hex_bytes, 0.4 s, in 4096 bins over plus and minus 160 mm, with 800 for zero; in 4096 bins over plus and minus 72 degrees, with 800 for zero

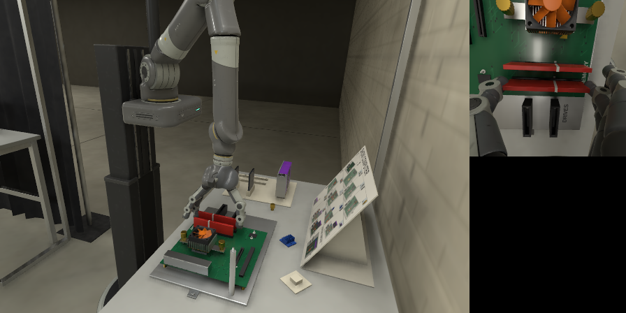R -40 497 796, -8 98 -16, -95 -2 33, 126, tips 0 -77 176, 30 94 176, 0 72 179, -30 94 176. Base. Camera 566, 1 34 94, 100 -3 0

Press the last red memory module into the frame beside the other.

7EC7FB875800800800453800800800800800800800800800800800800800800800
